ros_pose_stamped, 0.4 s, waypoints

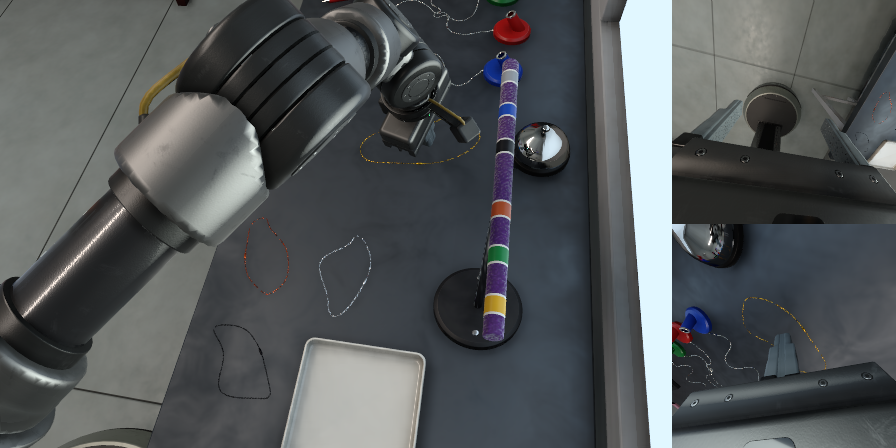R 638 -571 48, 32 -11 -94, -88 32 -34, 0. L 457 -10 238, 0 0 -100, 0 -100 0, 110. Camera 65 -629 713, 51 20 -83, 20 -97 -11
right_pose: {position: {x: 0.6382, y: -0.5715, z: 0.0481}, orientation: {x: -0.566, y: 0.806, z: -0.141, w: 0.100}}
right_gripper: {position: 0.0000}
left_pose: {position: {x: 0.4568, y: -0.0097, z: 0.2377}, orientation: {x: -1.000, y: 0.000, z: 0.000, w: 0.000}}
left_gripper: {position: 0.1100}

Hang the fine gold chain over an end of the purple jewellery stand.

right_pose: {position: {x: 0.6389, y: -0.5668, z: 0.0154}, orientation: {x: -0.564, y: 0.807, z: -0.135, w: 0.112}}
left_pose: {position: {x: 0.4568, y: -0.0099, z: 0.2376}, orientation: {x: -1.000, y: 0.000, z: 0.000, w: 0.000}}
